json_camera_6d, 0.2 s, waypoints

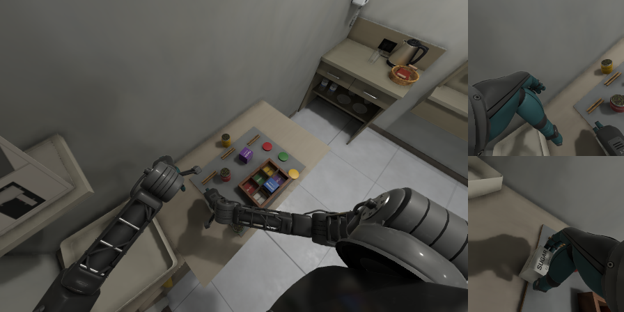R -106 231 842, 0 47 88, -56 -73 39, 72, tips 15 3 125, 24 90 126, 7 90 126, -10 40 66. L -210 69 610, 0 48 88, 55 73 -40, 96, tips 15 12 123, 21 -106 124, 4 -106 125, -13 -107 122. Base. Camera 927, 0 -47 -88
{"right": {"position": [-0.106, 0.231, 0.842], "rotation": [-0.831, 0.490, -0.266, -0.557, -0.733, 0.391], "gripper": 0.072, "thumb": [0.015, 0.003, 0.125], "index": [0.024, 0.090, 0.126], "middle": [0.007, 0.090, 0.126], "ring": [-0.010, 0.040, 0.066]}, "left": {"position": [-0.210, 0.069, 0.610], "rotation": [0.834, -0.485, 0.263, 0.552, 0.734, -0.397], "gripper": 0.096, "thumb": [0.015, 0.012, 0.123], "index": [0.021, -0.106, 0.124], "middle": [0.004, -0.106, 0.125], "ring": [-0.013, -0.107, 0.122]}, "base": [0.000, 0.000, 0.000]}

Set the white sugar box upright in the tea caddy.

{"right": {"position": [-0.106, 0.231, 0.842], "rotation": [-0.830, 0.490, -0.265, -0.557, -0.732, 0.392], "gripper": 0.060, "thumb": [0.015, 0.010, 0.125], "index": [0.024, 0.083, 0.126], "middle": [0.007, 0.081, 0.126], "ring": [-0.010, 0.040, 0.065]}, "left": {"position": [-0.210, 0.069, 0.610], "rotation": [0.834, -0.485, 0.263, 0.552, 0.734, -0.397], "gripper": 0.096, "thumb": [0.015, 0.012, 0.123], "index": [0.021, -0.106, 0.124], "middle": [0.004, -0.106, 0.125], "ring": [-0.013, -0.107, 0.122]}, "base": [0.000, 0.000, 0.000]}
